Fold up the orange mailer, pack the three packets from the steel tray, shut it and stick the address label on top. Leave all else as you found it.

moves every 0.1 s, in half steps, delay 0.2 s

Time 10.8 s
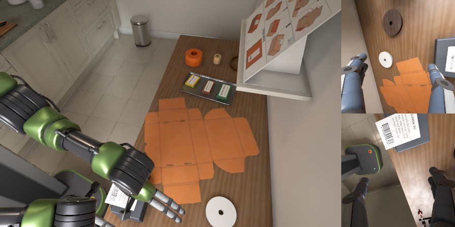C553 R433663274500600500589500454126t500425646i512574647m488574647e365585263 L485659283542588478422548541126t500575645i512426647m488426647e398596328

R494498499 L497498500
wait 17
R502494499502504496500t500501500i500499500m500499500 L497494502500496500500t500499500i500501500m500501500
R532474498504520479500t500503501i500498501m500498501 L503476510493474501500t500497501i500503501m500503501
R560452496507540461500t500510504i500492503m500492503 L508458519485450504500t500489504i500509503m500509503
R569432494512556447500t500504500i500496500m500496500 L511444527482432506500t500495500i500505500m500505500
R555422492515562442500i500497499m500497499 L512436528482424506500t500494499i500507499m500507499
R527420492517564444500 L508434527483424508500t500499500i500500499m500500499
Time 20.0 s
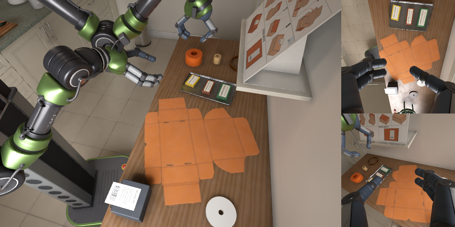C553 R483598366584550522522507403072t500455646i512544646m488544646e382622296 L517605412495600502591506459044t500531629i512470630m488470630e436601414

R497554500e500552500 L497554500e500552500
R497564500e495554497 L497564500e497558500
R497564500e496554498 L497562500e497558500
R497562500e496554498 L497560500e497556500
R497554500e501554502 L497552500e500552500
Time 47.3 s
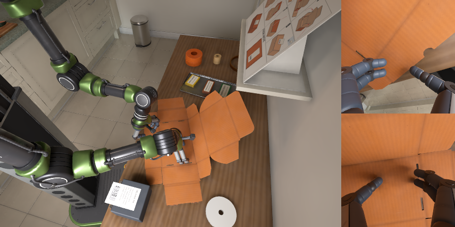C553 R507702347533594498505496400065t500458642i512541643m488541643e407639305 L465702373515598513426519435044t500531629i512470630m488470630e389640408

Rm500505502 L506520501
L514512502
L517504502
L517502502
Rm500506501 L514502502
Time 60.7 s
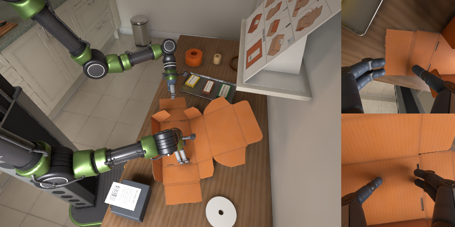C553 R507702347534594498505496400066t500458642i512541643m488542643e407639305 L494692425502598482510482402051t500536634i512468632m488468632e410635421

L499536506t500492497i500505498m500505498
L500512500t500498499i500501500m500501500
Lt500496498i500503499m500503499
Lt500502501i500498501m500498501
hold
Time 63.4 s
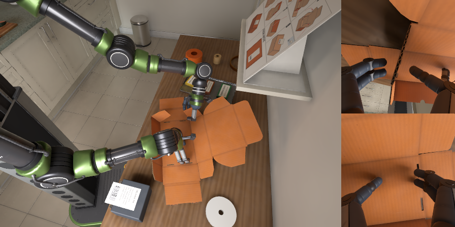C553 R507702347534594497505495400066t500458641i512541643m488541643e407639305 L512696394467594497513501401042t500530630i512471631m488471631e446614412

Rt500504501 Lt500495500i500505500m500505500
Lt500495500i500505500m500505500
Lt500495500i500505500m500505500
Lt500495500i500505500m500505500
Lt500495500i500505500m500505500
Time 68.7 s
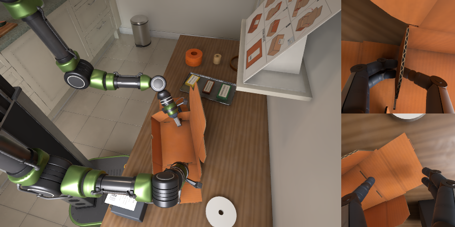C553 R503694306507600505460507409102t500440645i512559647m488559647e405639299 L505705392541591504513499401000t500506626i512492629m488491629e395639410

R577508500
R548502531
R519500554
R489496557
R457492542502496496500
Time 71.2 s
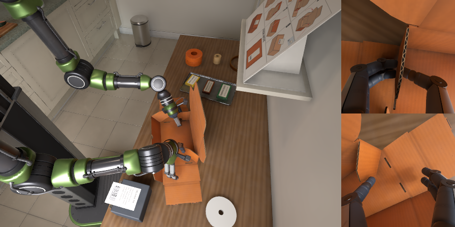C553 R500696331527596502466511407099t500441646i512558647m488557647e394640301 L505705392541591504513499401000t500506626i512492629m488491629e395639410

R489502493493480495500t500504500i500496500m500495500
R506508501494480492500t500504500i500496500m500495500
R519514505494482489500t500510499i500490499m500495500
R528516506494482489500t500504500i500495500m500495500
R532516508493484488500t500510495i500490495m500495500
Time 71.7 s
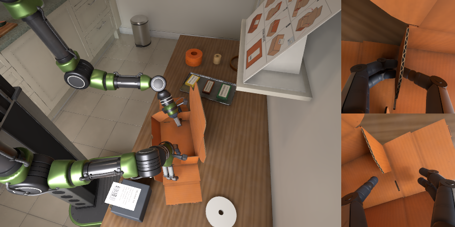C553 R498696330531595502481509402086t500448646i512552647m488550647e392640300 L505705392541591504513499401000t500506626i512492629m488491629e395639410

R530516509494484487500t500505497i500494497m500495498
R530516509494484487500t500507494i500493494m500494496
R532516508496484488500t500505493i500495493m500494493
R532518508494482489500t500505493i500496493m500495493
R532518508494482487500t500504493i500496493m500496493
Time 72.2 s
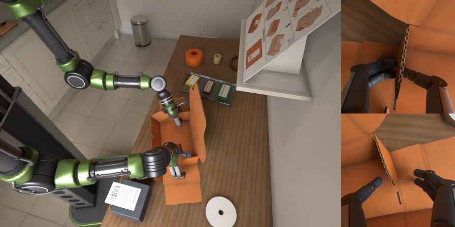C553 R504700331539592502494505400064t500459641i512539641m488541644e396640301 L505705392541591504513499401000t500506626i512492629m488491629e395639410

R525514506496486488500t500504494i500497494m500496493
Rt500501500i500499500m500501500
R507504502t500505498i500497499m500497499
Rt500501499i500499499m500498497
Rt500503498i500497498m500497498
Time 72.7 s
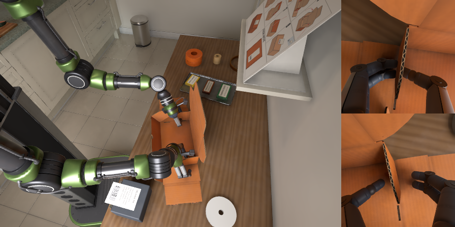C553 R509702332545589504504503400053t500465633i512534634m488536636e400640302 L505705392541591504513499401000t500506626i512492629m488491629e395639410

Rt500506498i500495499m500495499
Rt500499500i500501500m500500499
Rt500497500
R502500499
R504502499
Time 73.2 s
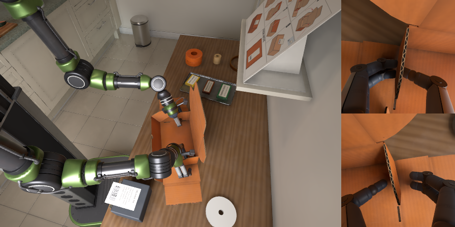C553 R510703333546589504504502400044t500469631i512531632m488531633e401640302 L505705392541591504513499401000t500506626i512492629m488491629e395639410

hold
hold
hold
R498502504498500501500t500503498i500497498m500497498
R498504507t500505498i500496498m500496498
R498506507i500496499
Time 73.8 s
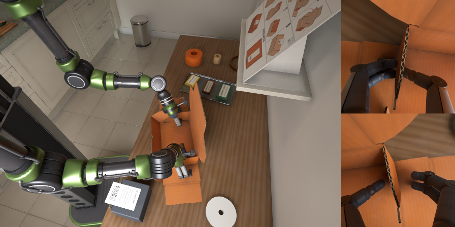C553 R510703332546589504504502400049t500466631i512533632m488533633e401640302 L505705392541591504513499401000t500506626i512492629m488491629e395639410

R499504506t500505500i500495500m500495500
Rt500505500i500495500m500495500
R500502503t500505500i500495500m500495500
R500508503t500505500i500495500m500495500
R500514503t500505500i500495500m500495500
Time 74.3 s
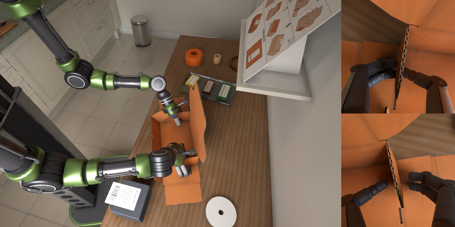C553 R510704334545589503504502400037t500473629i512526631m488527631e401640302 L505705392541591504513499401000t500506626i512492629m488491629e395639410

R500518503501498502500t500505500i500495500m500495500
R497524502t500505500i500495500m500495501 Lt500493497i500507497m500507498
R497528502t500505500i500495500 L497512500t500498499i500502499m500503499
R497532505t500505500i500495500m500497502 L499506498t500501500i500499500m500499500
R495532507t500505500i500495500 L499500498t500502500i500498500m500498500
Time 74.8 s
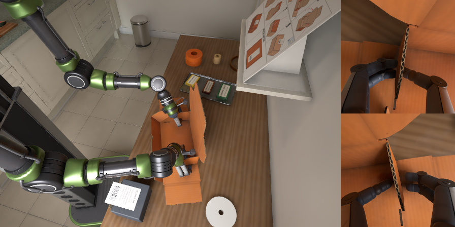C553 R510705334545589504504502400023t500480629i512519631m488522628e402640302 L505705392541591504512499401000t500506626i512492629m488491629e395639410

Rt500505500i500495500 L500492500t500500499i500499500m500500499
Ri500495500m500504505 L500486500t500501500i500499500m500499500
Rt500504501i500495500 L500476500t500504500i500496500m500496500
Rt500504501i500495500 L496448501t500514501i500489500m500488501
Rt500504501i500495500m500504505 L493416501t500507502i500495500m500495501
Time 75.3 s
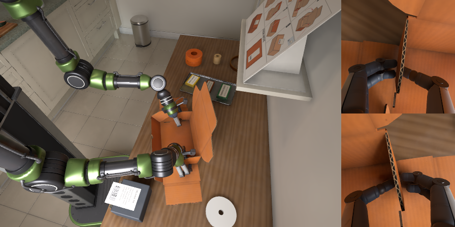C553 R511705334545589503504501400013t500487629i512512631m488522626e403640302 L504703392540592503512498401002t500508626i512490630m488489629e395639410

Rt500504501i500495500 L489406506498498504500t500512502i500490501m500490501
Rt500504501m500503505 L487414513498498507500t500506502i500495501m500496501
Rt500499501i500499500m500503505 L486436524494498512500t500511501i500489501m500490501
Rt500503498i500497498m500499504 L486456534494498518500t500504500i500496500m500496500
Rt500507495i500493496m500495503 L485474542490498523500t500509501i500490501m500491501
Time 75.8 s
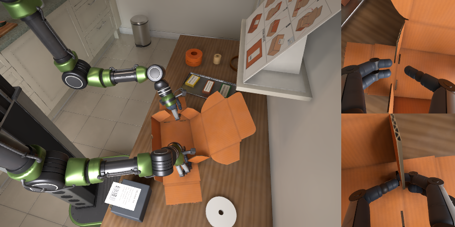C553 R511705335545589503505501400006t500493628i512505631m488525626e403640302 L502689393539592503513497401026t500522629i512479630m488478630e393640410

Rt500510493i500491494m500493502 L484486548490498526500t500504500i500496500m500496500
Rt500508495m500495504 L481492550490496526500t500510506i500490506m500490506
Ri500493496m500495504 L483492552490496526500t500503500i500497500m500497500
Rm500496505 L483496546490498523500t500507509i500494508m500494508
L491496530t500506508i500494507m500494507
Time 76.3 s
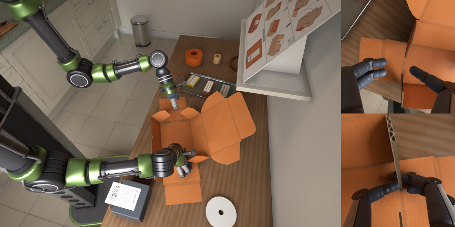C553 R511706334545589502505500400000t500498625i512502629m488522623e403640302 L499683401525597497515493401046t500532631i512469632m488469632e397639412

Lt500506507i500494507m500494507
L498500504i500497503
Rt500503499i500495497m500498505
R500500500500500500500t500499502i500498500m500501507
Rt500495503i500501501m500503507
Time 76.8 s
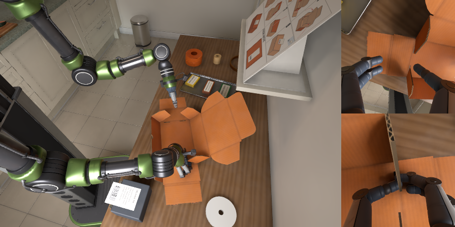C553 R511706334545589502505500400000t500499625i512502629m488522623e403640302 L496682407515599493517490402064t500541640i512460641m488460641e401638414

hold
Rm500503505
Rt500499501
hold
hold
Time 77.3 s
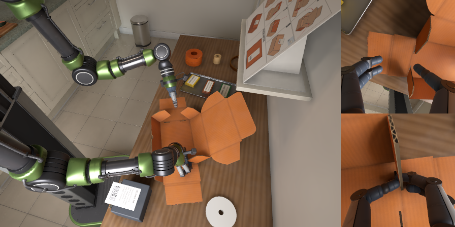C553 R511705334544590502505500400001t500494627i512503630m488522626e403640302 L496682408515599493517490402064t500541640i512460641m488460641e401638414

R496520501504500499500 L494500512497498505500
R491530502508502497500t500501501i500499500 L490500529494498512500t500499500
R491532502t500501500 L486512557491502517500t500499499i500501499m500501499
L486526575488506520500t500496494i500504494m500504494
R488530501t500502499i500497498m500501505 L488538576487510516500t500497500i500502500m500502500
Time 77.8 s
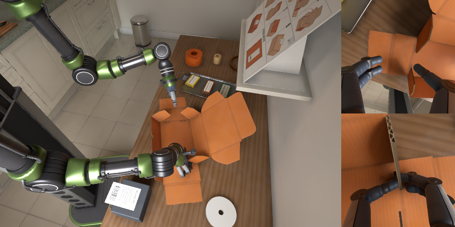C553 R511705334546589503504501400001t500494628i512504630m488522625e403640302 L496682409512599492518489402064t500541640i512460641m488460641e401638414

R488530501t500506496i500494496m500498505 L494542563489512509500t500493498i500505499m500505499
Rt500510493i500491494m500495504 L498542550492512503500t500496493i500504493m500504493
L499548541494512502500t500498493i500503493m500503493
L500564533t500499493i500502493m500502493
Ri500494496 L500578523497506500500t500501500i500499500m500499500
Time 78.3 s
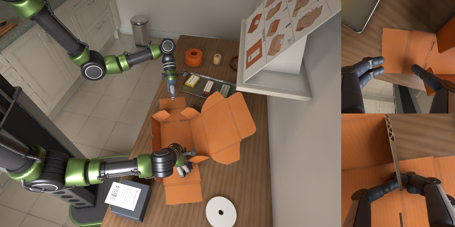C553 R511706334546589503504501400000t500495628i512501630m488522623e403640302 L493689422502599483513483402051t500534636i512466638m488466637e409636420

L500564513t500495498i500503499m500503499
Lt500497499i500503499m500503499
Lt500495498
L500502500t500500499
Lt500501500
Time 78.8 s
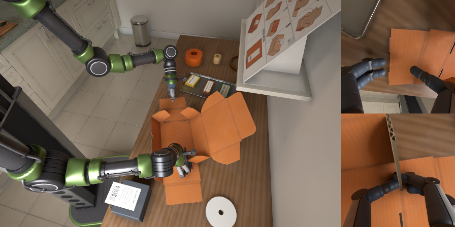C553 R511706334546589503504501400000t500495628i512501629m488522623e403640302 L493702427501598481509481402045t500531630i512469632m488469631e413634423

hold
L500506497
L501518494
L500522490
L500516484
L501506482
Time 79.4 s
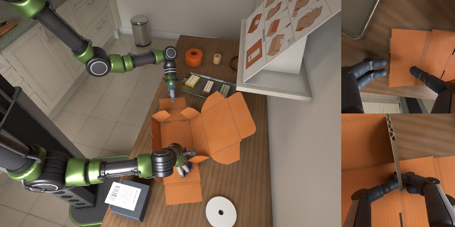C553 R511706334546589503504501400000t500495628i512501629m488522623e403640302 L493703427502598481509481402044t500531629i512470631m488470631e413634423

L501502482
L500496484
L500492490
L501486492
L499478493
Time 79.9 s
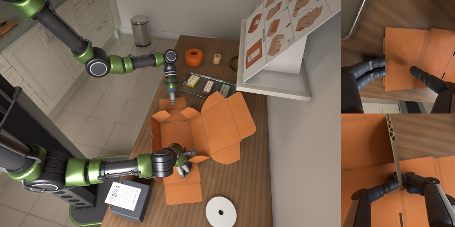C553 R511706334546589503504501400000t500496628i512501629m488522623e403640302 L494705425502598481509481402045t500531629i512469631m488469631e413634422

L499478493i500503499m500503499
L499486493m500504499
Li500504498
Li500505498m500505499
hold
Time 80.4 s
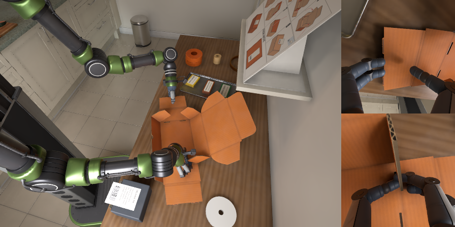C553 R511706334546589503504501400000t500496628i512501629m488523623e403640302 L494701424502598481509481402047t500531629i512468631m488468631e412634422

Li500506498m500506498
L499498493
L500486490i500507498m500506498
L500472484m500507498
L501460476
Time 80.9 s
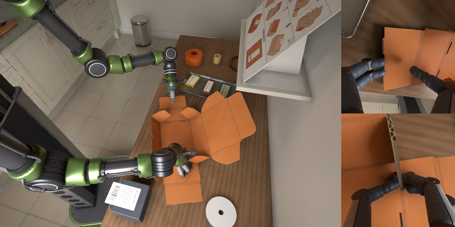C553 R511706334546589503504501400000t500496628i512501629m488523623e403640302 L494701424502598481509481402046t500531629i512468631m488468631e412634422

L501456466i500507498
L503456459m500507499
L504460453i500507499
L504468451i500507499m500507499
L502478458
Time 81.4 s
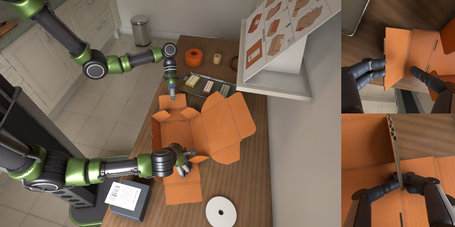C553 R511706334546589502504501400000t500496628i512501629m488523623e403640302 L494693420502598482509482402045t500531629i512470630m488469630e410635420

L499498493i500505500m500505500
L496518531i500503501m500503501
L492540555i500501501m500501501
L488556556i500499502m500499502
L485570545i500498501m500498501
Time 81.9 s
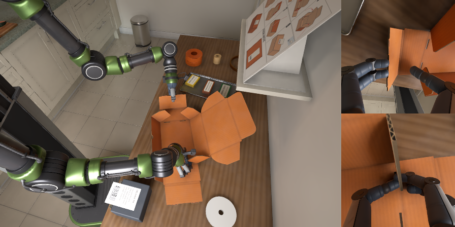C553 R511706334546589503504501400000t500496628i512501629m488523623e403640302 L494690418502598481509481402039t500531629i512475629m488475629e410635419

L484574535i500496501m500496501
L487556523i500496500
Lm500497500
hold
L499502498
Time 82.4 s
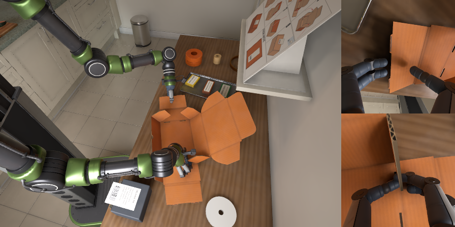C553 R511706334546589503504501400000t500496628i512501629m488523623e403640302 L492703427502598481509481402043t500531629i512471631m488472631e411635422

hold
hold
L490500462
L479498432t500496500i500504500m500504500
L479492438t500497499i500502499m500502499
L484484470t500497500i500503500m500503500
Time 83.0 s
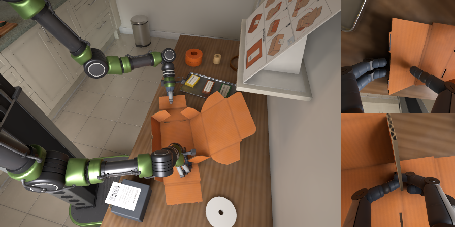C553 R511706334546589503504501400000t500496628i512501629m488523623e403640302 L491704424502598481509481402044t500531629i512470631m488470631e410635422

L489478499497498500500t500495500i500505500m500505500
L492476509
L494478502t500496500i500505500m500505500
L498480491t500495500i500505500m500505500
L500486487t500498500i500502500m500502500
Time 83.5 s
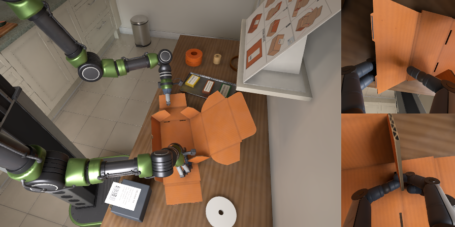C553 R511706334546589503504501400000t500496628i512501629m488523623e403640302 L488700419502598480509480402031t500525629i512476630m488476630e405637419

L501492492t500498499i500501499m500501499
Lt500495497i500504498m500504498
Lt500494497
Lt500492495i500506497m500506497
Li500505498m500505498
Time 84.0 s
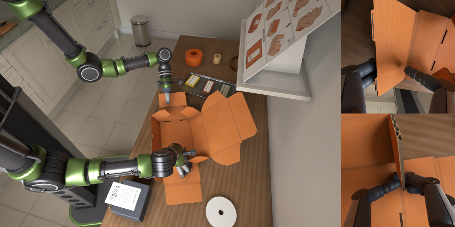C553 R511706334546589503504501400000t500496628i512501629m488523623e403640302 L487698418502598480509480403022t500519627i512480629m488480629e404637418

Lt500493497i500507498m500508498
Lt500495499i500506499
Lt500495500i500506499m500506499
Lt500496500i500505499m500505499
Lt500495499i500505499m500505499
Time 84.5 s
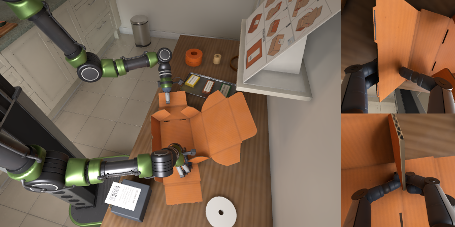C553 R511706334546589503504501400000t500496628i512501629m488523623e403640302 L488698418502598480509480403005t500510623i512488627m488488627e404637418

L500496497t500494498i500505499m500505499
L502482486i500505498m500506498
L502466473503502500500t500493497i500506498
L503452462514502502500m500506498
L504446456527500505500t500494497i500506498m500506498
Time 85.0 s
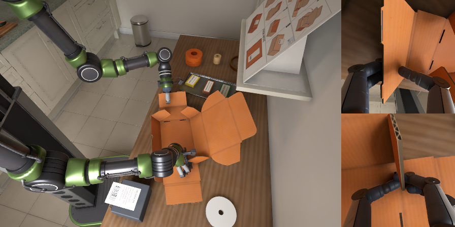C553 R511706334546589503504501400000t500496628i512501629m488523623e403640302 L488697417502598480509480403000t500508625i512491628m488491628e404637418

L504444451535500503500
L505446448538500503500t500494497m500506498
L505450445538500503500
L507454444537498504500t500493496
L506460439535500503500i500506498
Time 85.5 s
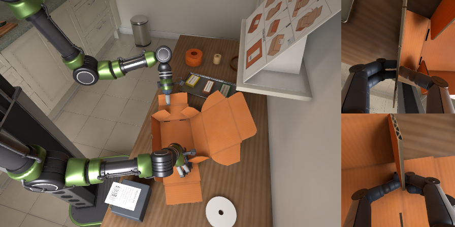C553 R511706334546589503504501400000t500496628i512501629m488523623e403640302 L488686409500600500509500400000t500507626i512492628m488492628e402638414

L506466437538500503500t500492495m500507497
L507474431538500503500
L506480434535500503500
L504488451524500501500
hold
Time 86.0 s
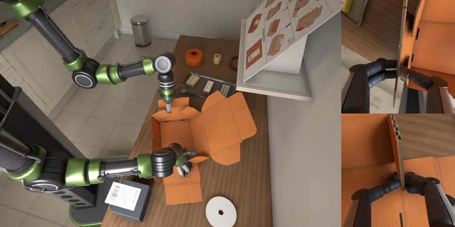C553 R511706334546589503504501400000t500496628i512501629m488523623e403640302 L489679397497596527509527404000t500507626i512492628m488492629e405637408

hold
hold
hold
Rt500511492i500492495m500493504 L502502509493500501500t500494495i500505498m500505498
Rt500514488i500490492m500490502 L502502519484500500500t500498499i500502500m500502500
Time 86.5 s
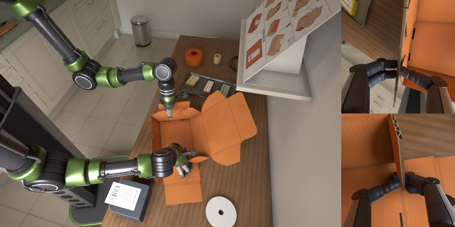C553 R511706334546589503504501400000t500496628i512501629m488523623e403640302 L490678392497594534509534406000t500507626i512492629m488492629e407636405

Ri500489492m500489502 L502506532476502499500t500501500i500499500m500499500
Rt500515488 L501508540468502498500
L499516554453502496500t500501499i500498499m500498499
L497520564443500496500t500500499i500500499m500500499
Rm500496505 L495508565442500495500t500505500i500495500m500495500
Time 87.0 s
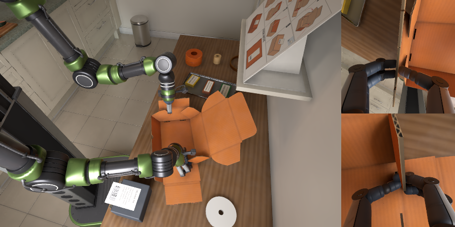C553 R511706335546589503504502400000t500497626i512499628m488516621e403640302 L490679397498598520508520402001t500508627i512490629m488490629e406637408

Rt500513490m500495503 L496484557451498496500t500506502i500494501m500495501
R489520496t500508494i500495496m500494503 L499454537466498496500t500515502i500486501m500487501
R489514496t500497500i500506500m500497508 L506434508483494498500t500507502i500495501m500495501
R489510496t500488503i500513502m500498507 L524442453497482500500t500512502i500490501m500489501
R489506496t500489503i500512502m500500510 L542464398507468502500t500505501i500496501m500496501
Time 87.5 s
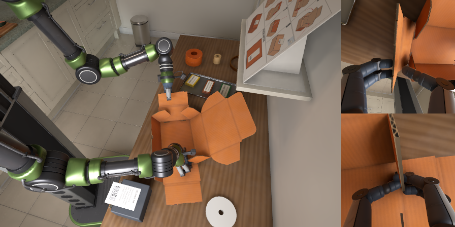C553 R511706334546589503504502400000t500497626i512500629m488514621e403640302 L490677408501599485509485401020t500519628i512481630m488482630e404637415

R490502497t500487503i500513502m500507510 L549490359514456502500t500512502i500488502m500487502
R492500499i500507500m500506508 L546512346520446497500t500504500i500496500m500494500
R493498498t500490501i500509500m500515509 L530544354527440492500t500510505i500490505m500486505
R498494497501500504500t500496500i500504500 L511574372528440488500t500509507i500491507m500487507
R503488495500500526500t500493500i500509500m500522507 L498598410524454489500i500492506m500488507
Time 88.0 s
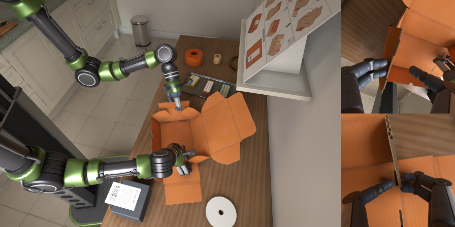C553 R510705334546589504504503400014t500482629i512516630m488511627e402640302 L498672386503600494535493406043t500530630i512471631m488469632e407637410

R513482494497500548500t500498500i500504500m500518505 L495612448514472492500m500493505
R521478494495500568500t500492500i500509500m500522502 L497622480
R525474496492500577500t500497500i500504500m500505499 L496628498m500497503
R525472496492500580500t500491501i500509501m500502498 L495616507m500497503
R523472497492502577500t500493501m500497498 L496588508m500500501
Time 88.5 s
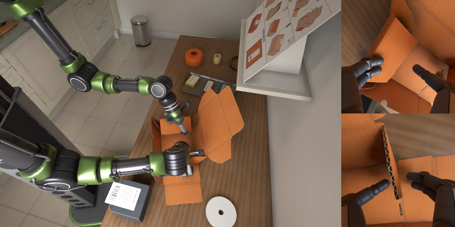C553 R512702333520598503503502400040t500473630i512526631m488536634e413638303 L499691371508599509557503418060t500539637i512465636m488458639e403638404

R515476496493502556500t500494501i500505501m500498499 L494550505m500505499
Rt500496501 L492526503i500498501m500506498
R498492497499500511500t500499501 Li500498501m500507498
Lm500508498
Rt500501500 Lm500507499
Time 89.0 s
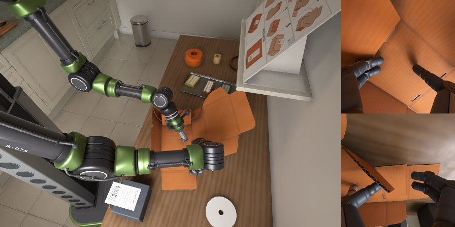C553 R514698332479598499502499400051t500465631i512532632m488534632e442626306 L500703371508599509558503418061t500538637i512463638m488457639e402638404

Lm500505500
Lm500501501
hold
Lt500502501
R499498508t500499501i500502502m500501501 Lm500499501
